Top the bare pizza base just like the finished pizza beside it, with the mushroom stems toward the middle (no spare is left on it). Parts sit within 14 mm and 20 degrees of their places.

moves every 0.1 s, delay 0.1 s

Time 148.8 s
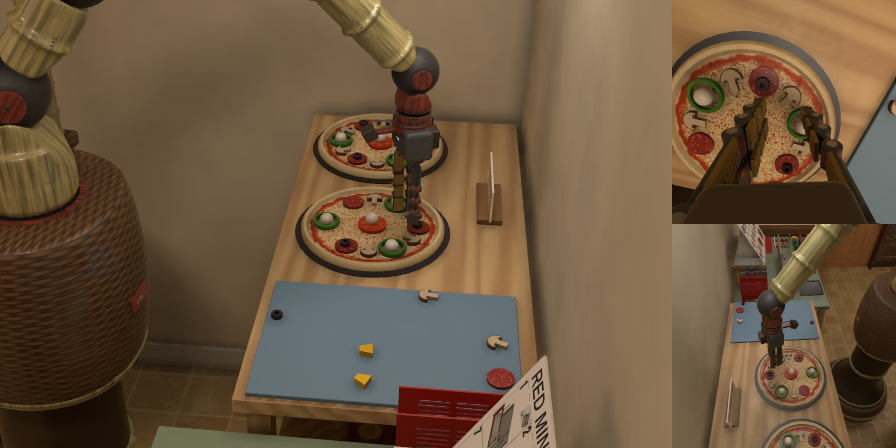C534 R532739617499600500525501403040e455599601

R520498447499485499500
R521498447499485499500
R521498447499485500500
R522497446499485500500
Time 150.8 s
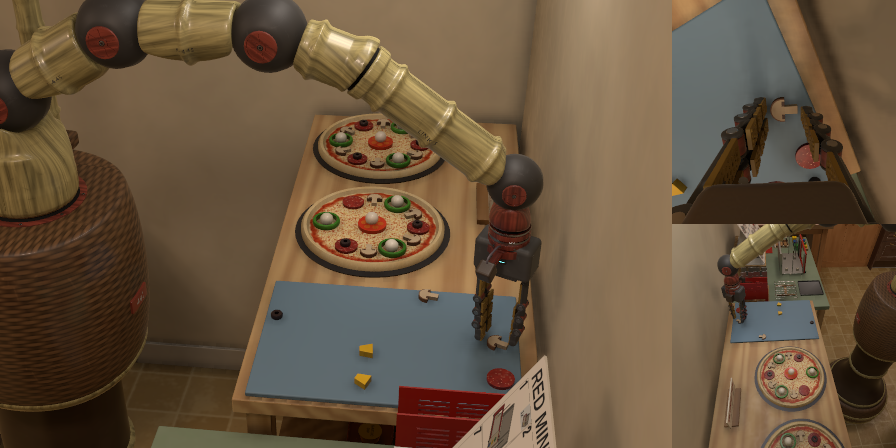C534 R563749544500600500587500450040e472627561

R498511501
R498509501
R499501500
hold
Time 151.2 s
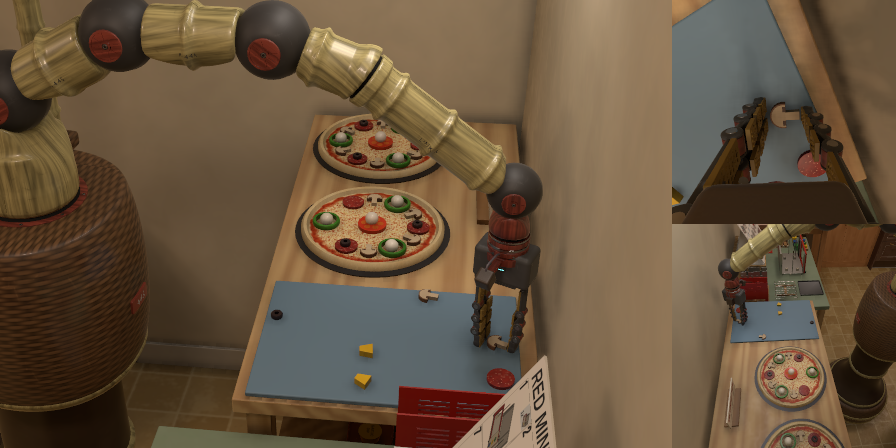C534 R563753544500600500586500450043e473629561

hold
hold
hold
R499498499500500500489
hold
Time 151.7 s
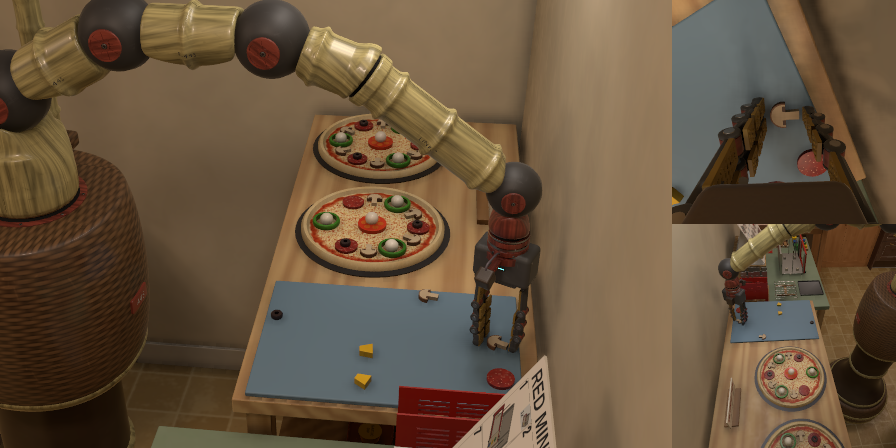C534 R563753544500600500586500450044e473629561

hold
hold
hold
hold
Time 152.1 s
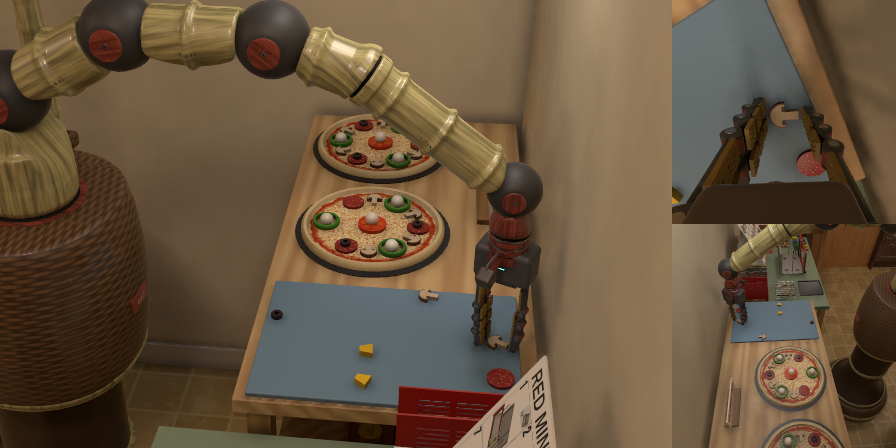C534 R563752544500600499586500450042e473629561

R498497500
R498489500
R497479501
R491469511500501500500
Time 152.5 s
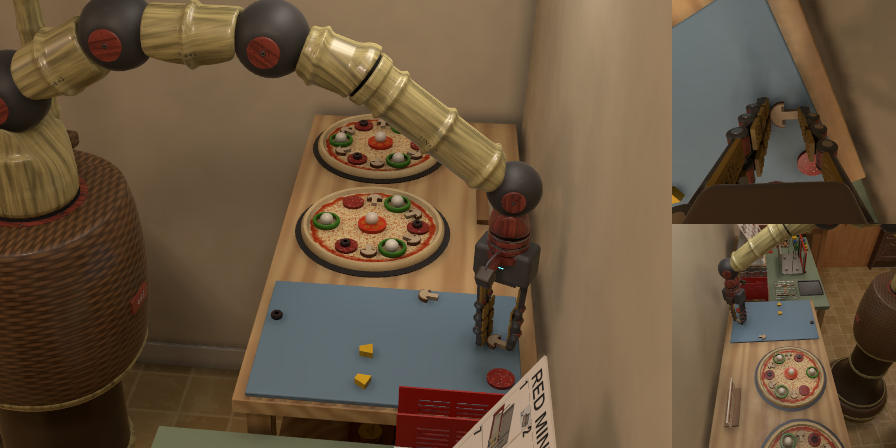C534 R563751545500600499586500450033e473628561

R481467524
R474475537500501500500
R470486544500501500500
R467496548
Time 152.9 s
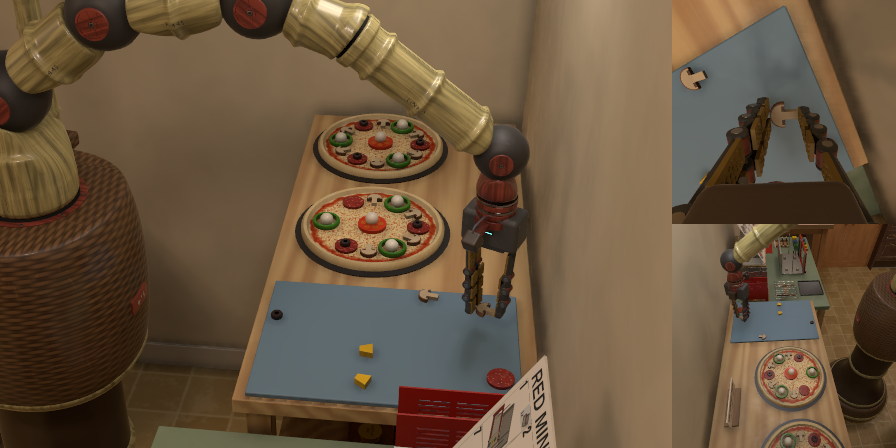C534 R557740553500600499586499449033e467614566

R468498547501502501500
R467499547
R467498547
R466497548501501500500
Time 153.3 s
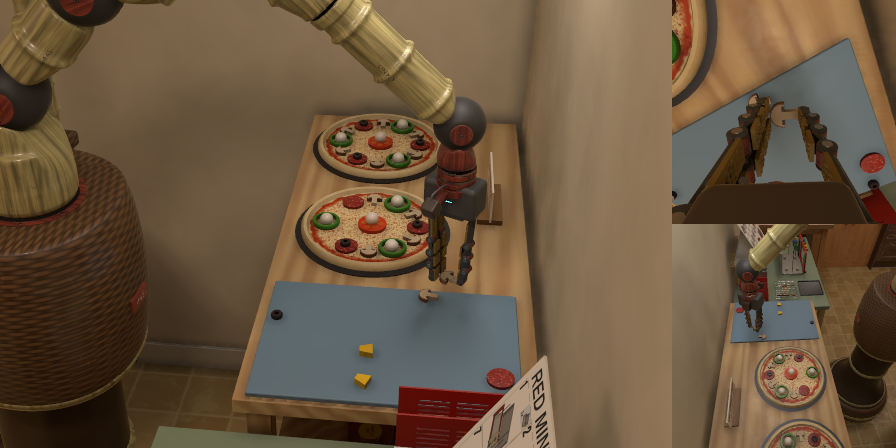C534 R543739574500600499585500447033e461603577

R466498548501502500500
R467498547
R468498547500501501500
R467498547501502501500
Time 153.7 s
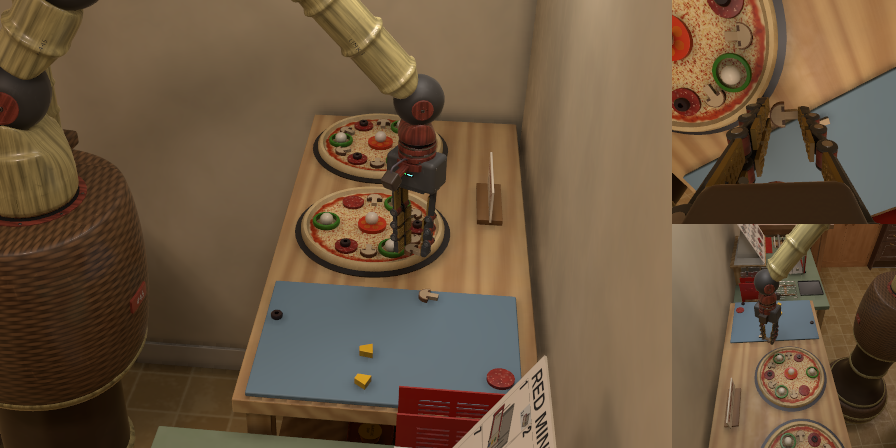C534 R531739592501600499584499445033e454596588

R467499548
R467498547501501500500
R467498547
R467498547501502501500
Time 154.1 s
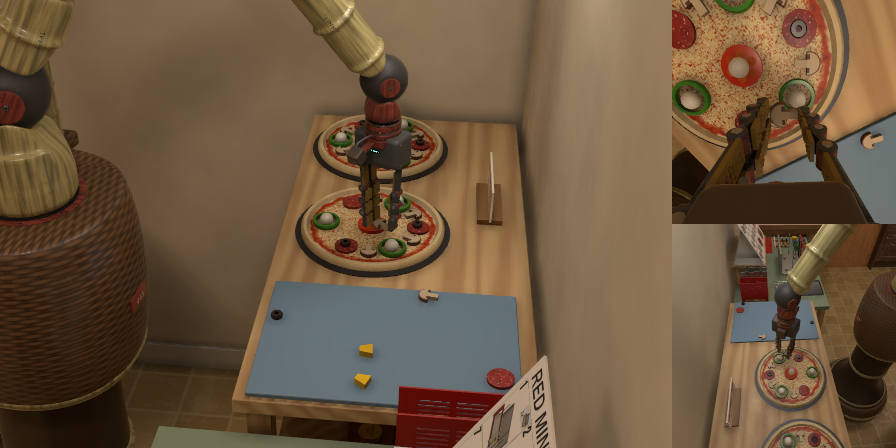C534 R516739615501600499582499443033e447591598

R467500547
R468503546
R470507543501501500500
R478512531501502500500
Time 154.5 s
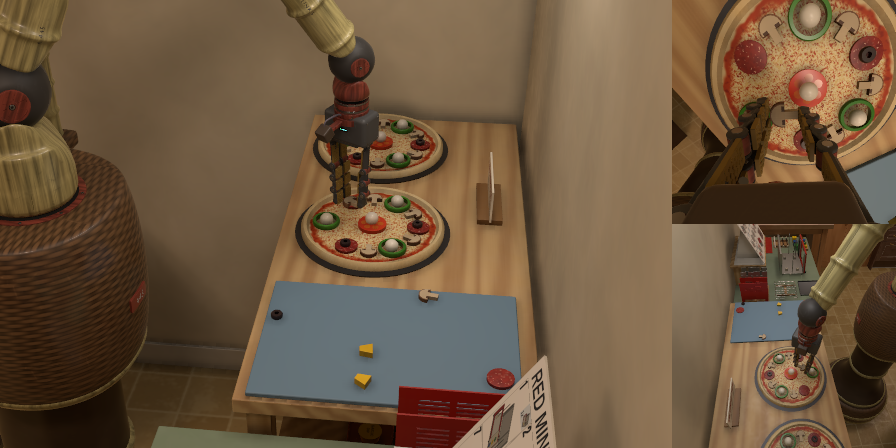C534 R503740635500600499581500442033e440589609

R486516518
R494512507
hold
hold
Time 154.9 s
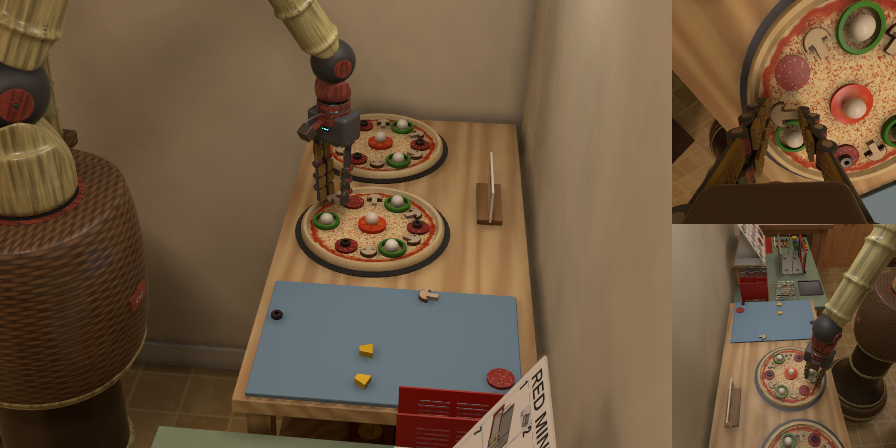C534 R496746644500600499580500440033e440592616

hold
hold
hold
R499507500500501500500
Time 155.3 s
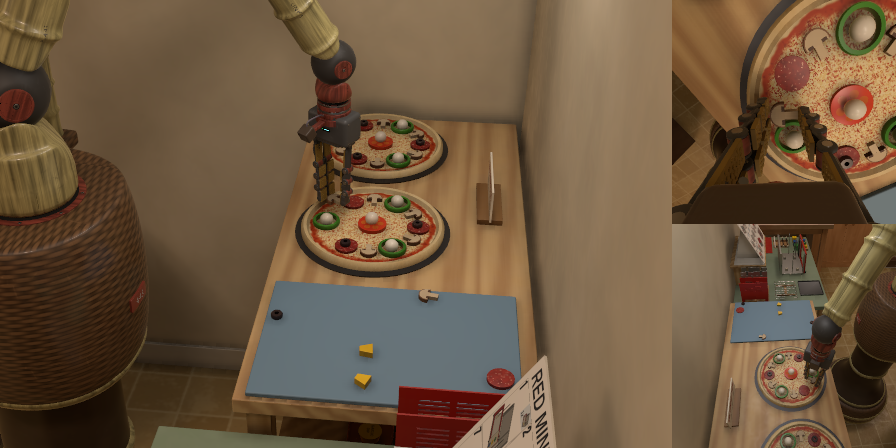C534 R496746644500600500580500440033e440592616

R499514500500502500500
R498515499
R499508500
R498503499
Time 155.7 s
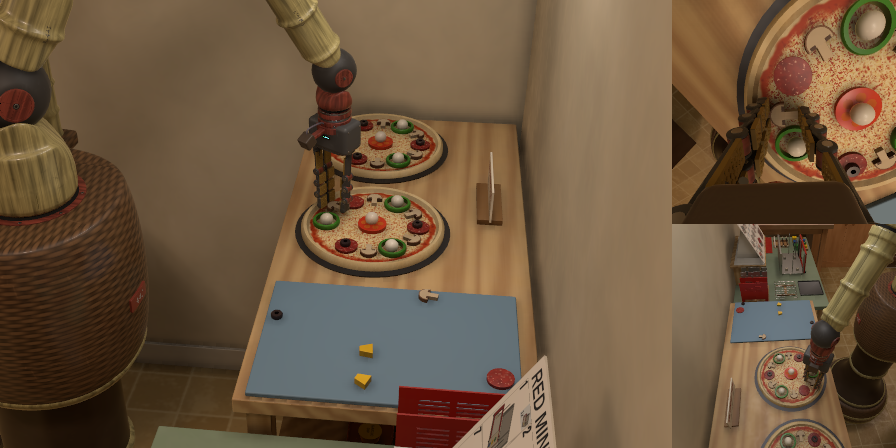C534 R496750644500600500579500439033e442595617

hold
hold
hold
R499498499500500500507
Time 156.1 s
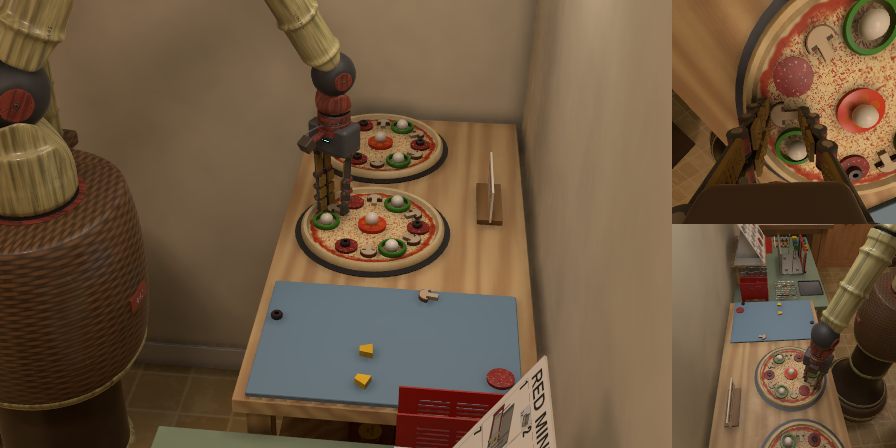C534 R496752644500600500579500439033e442596617

hold
Re508502505
hold
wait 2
R499496500
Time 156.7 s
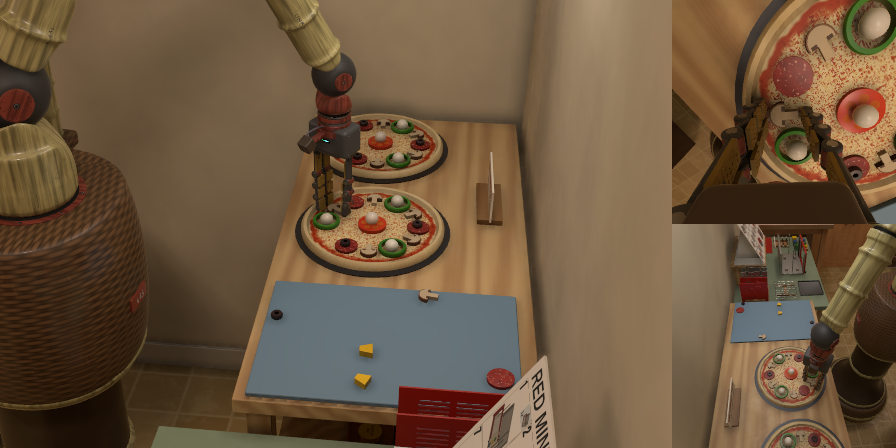C534 R496752644500600500579500439040e443596617

R499487500
R500476497
R507469486500498500500
R514471472500497500500
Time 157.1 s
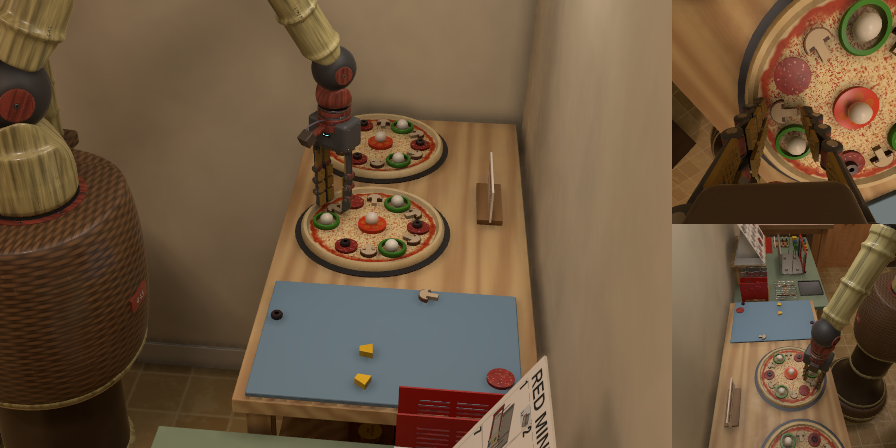C534 R497747644500600500579500439040e441593616

R522480460500495500500
R526490453500493500500
R528496451499493500500
R528498451499493500500
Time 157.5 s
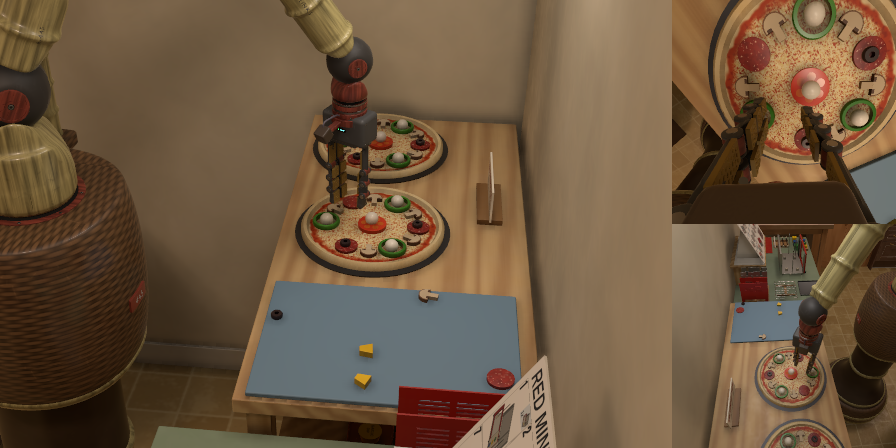C534 R503739632500600500583500444040e442588606

R527498451499493500500
R527498451499493499500
R527498451499493499500
R527499451499493499500
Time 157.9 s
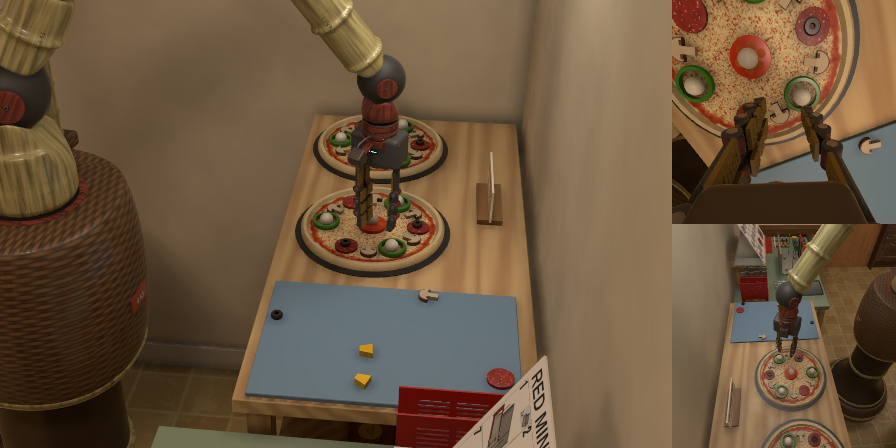C534 R518739609499600500589501454040e448591595

R528499451499493499500
R526501451499493500500
R525507454500493500500
R523514459500493499500
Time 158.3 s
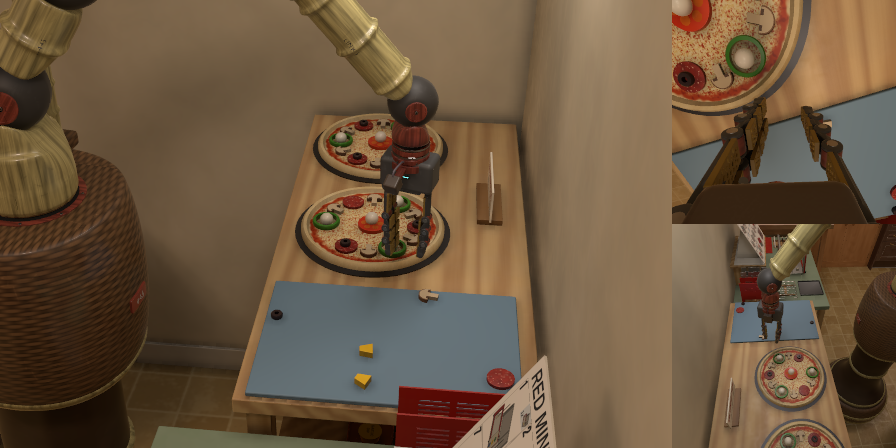C534 R529739589499600500593501463040e455596584

R515521471499493499500
R507522485499494499500
R501513496
R499503499
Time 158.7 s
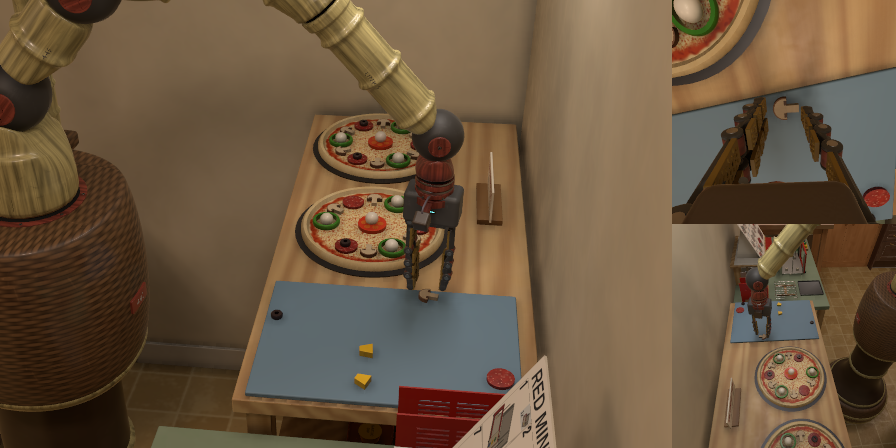C534 R537748576499600500596501473040e461605578

hold
hold
hold
hold
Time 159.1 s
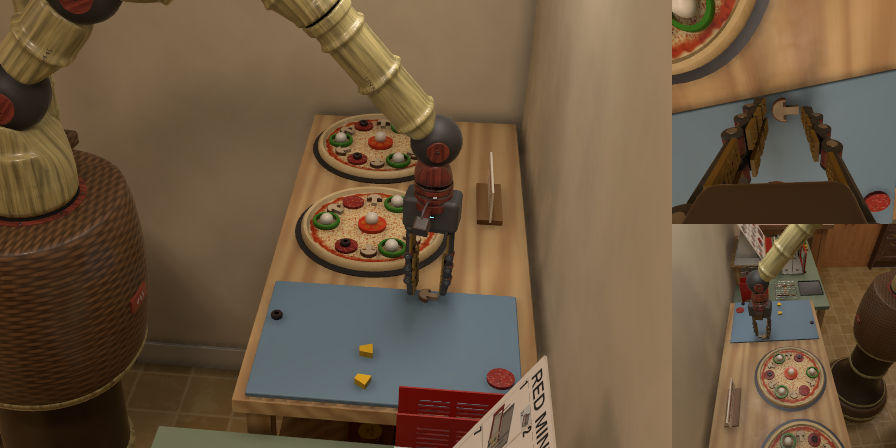C534 R537749576500600500596500473040e461605578

R500505500500500500504
R499510501500501500500
R499509500
hold
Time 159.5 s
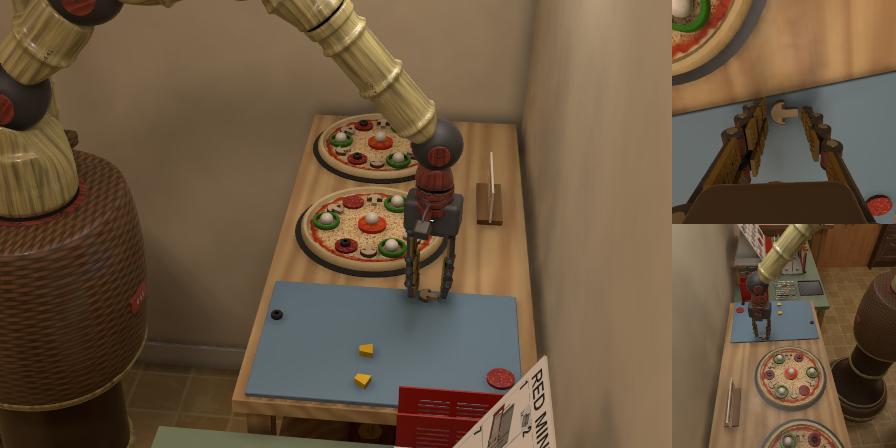C534 R537752576499600500596500473040e462607578

R499498499
hold
hold
hold
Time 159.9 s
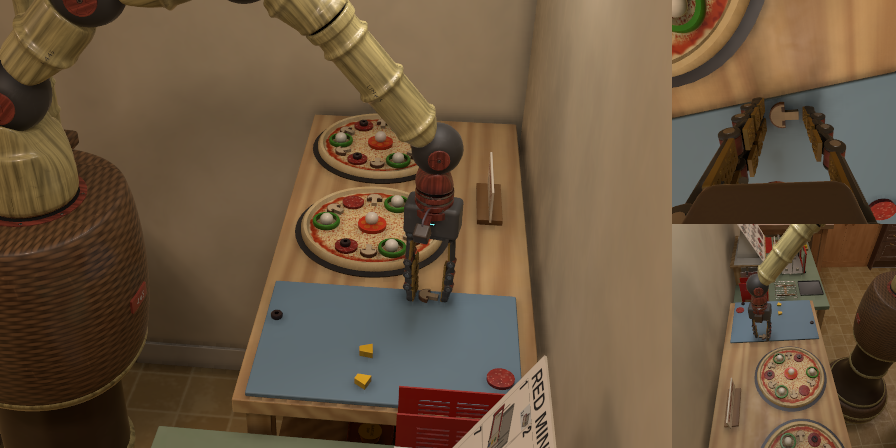C534 R537753576500600500596500472044e463608578

R499498500500500500489
hold
hold
R498498499
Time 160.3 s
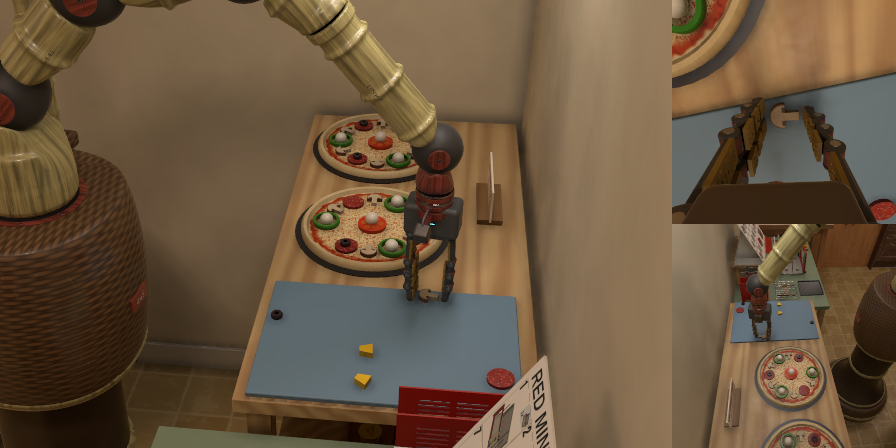C534 R537752576499600500596500472044e463608578

hold
hold
R499497499
R499489499
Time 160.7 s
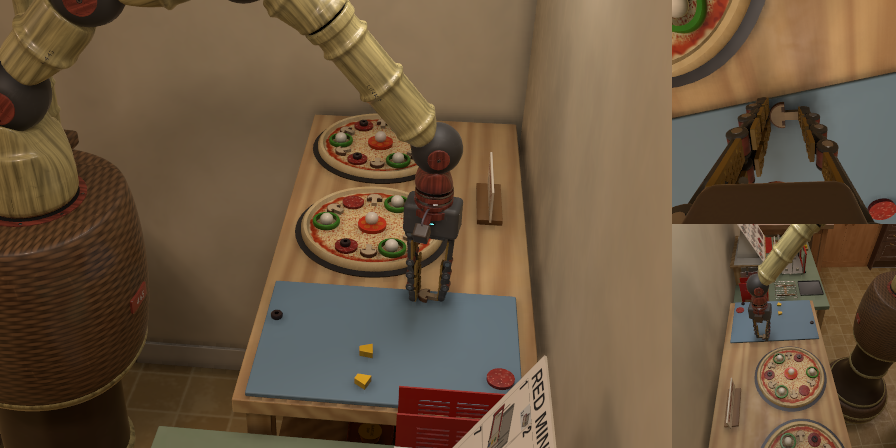C534 R537752576499600500596500472034e463608578

R498479501500499499500
R490470508500496499500
R481468518500493500500
R472475528500489500500
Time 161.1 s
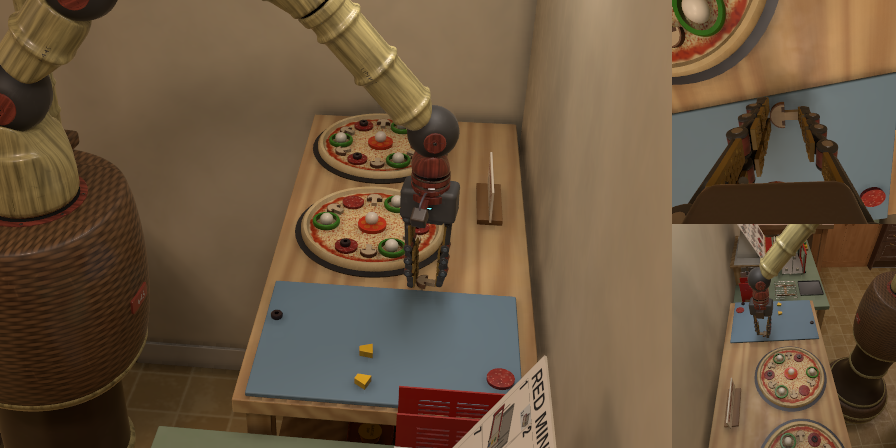C534 R535744578500600500597499476033e459602579

R467487534500486501500
R464495536500485501500
R464497537500485501500
R463499537500485500500
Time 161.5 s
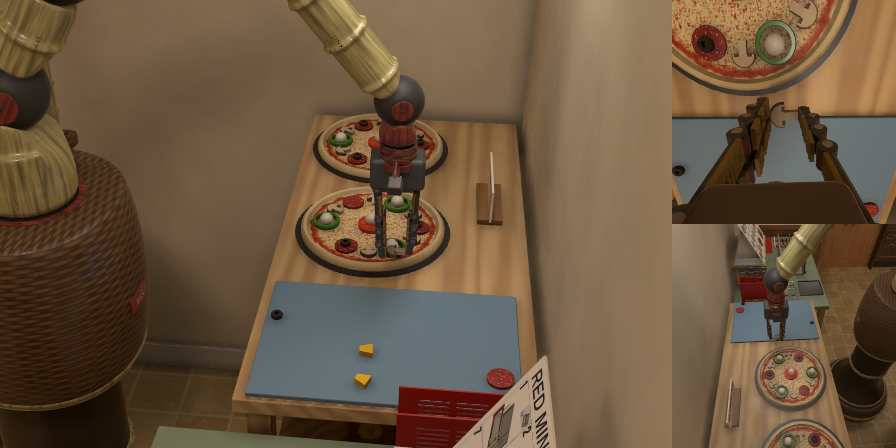C534 R521739593500600499600500496033e451592586

R463499537501485500500
R463499536501485501500
R464499536501485501500
R465503536500485501500
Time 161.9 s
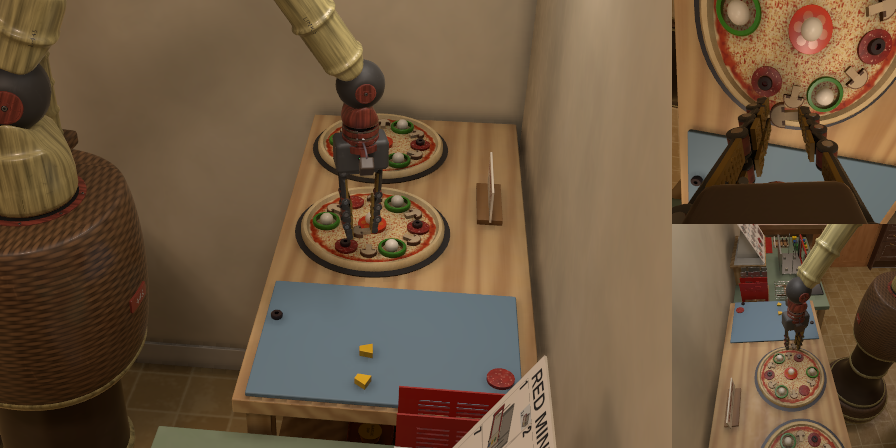C534 R508739607501600499599499515033e443587594

R468507533500486500500
R476513524501487500500
R485516513501489501500
R494511505501493501500
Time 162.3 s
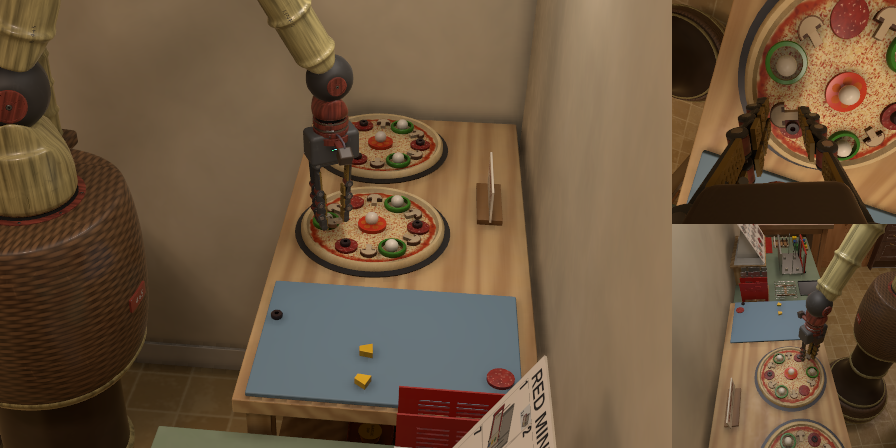C534 R495744621501600499593500537033e439586602

hold
hold
R498497499
hold
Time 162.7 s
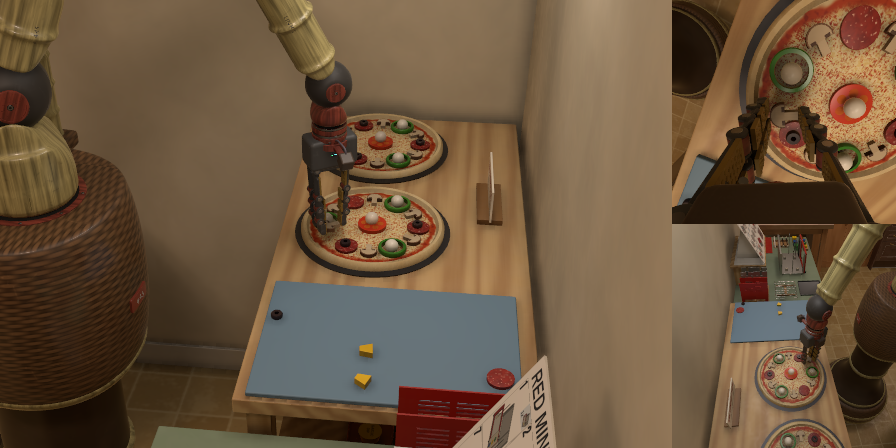C534 R494746622500600500591500541033e440588604

hold
hold
R499507499
R498514500500499500500
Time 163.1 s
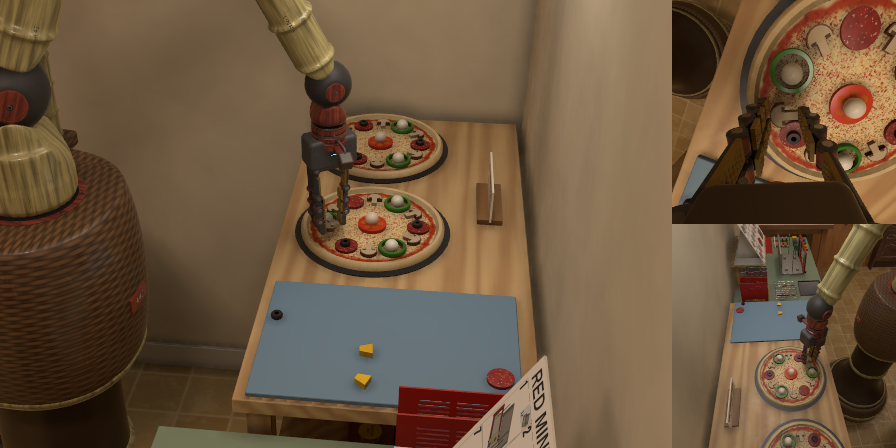C534 R494746622500600500591500541033e440588604

R498515500
R499509500
hold
hold
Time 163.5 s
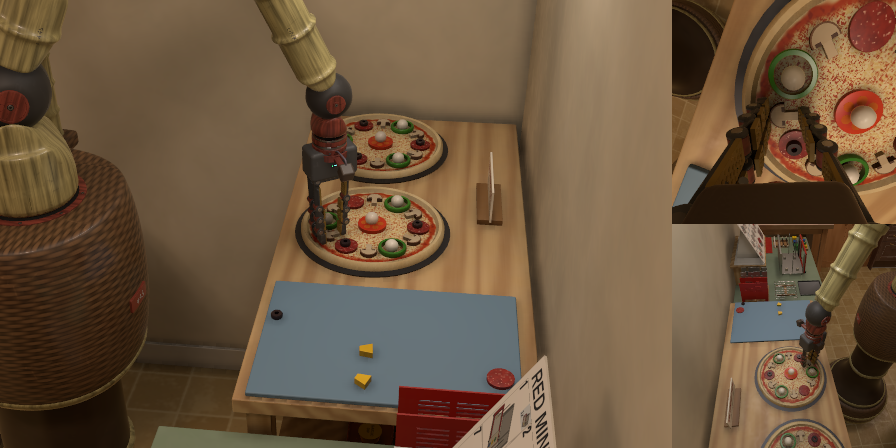C534 R494752622499600500591501542034e443592605

hold
hold
hold
R499499499500500499506
hold
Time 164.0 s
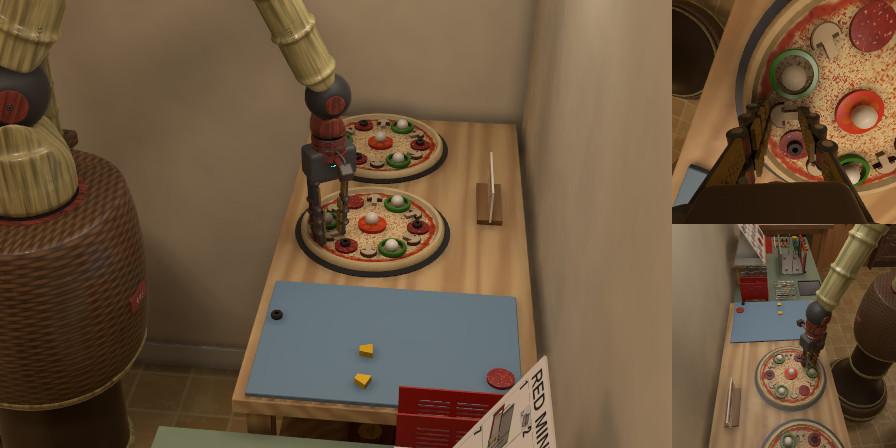C534 R494752622500600500591500542033e443592605

R499498499500500500500
hold
hold
hold
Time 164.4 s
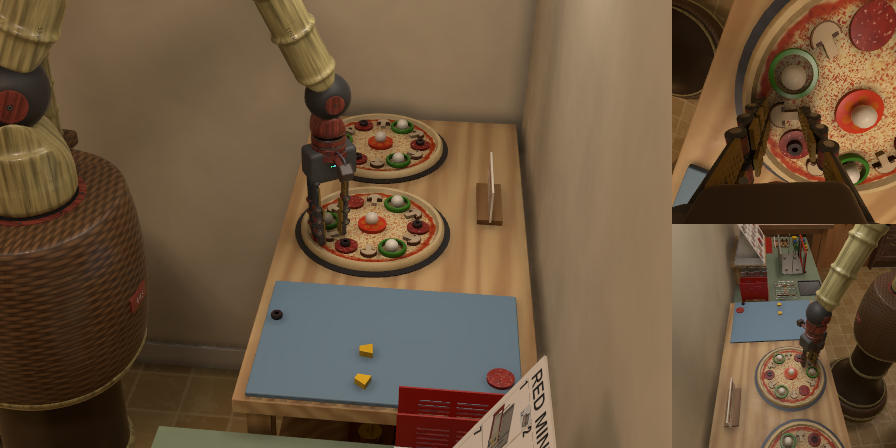C534 R494752622500600500591500542039e443592605

R499493500
R498482500
R496473493500501500500
R491470480500504500500
